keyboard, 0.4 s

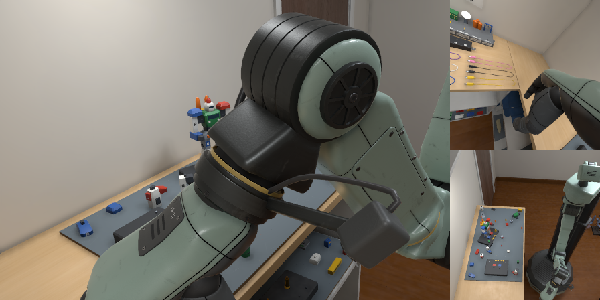R -66 275 195, 0 100 0, -98 0 -21, 35, tips 20 19 149, 19 94 150, 8 52 90, -13 49 80. Base. Camera 476, -3 36 93, 100 8 0

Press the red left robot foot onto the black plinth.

> x1 B 0 0 -11.3
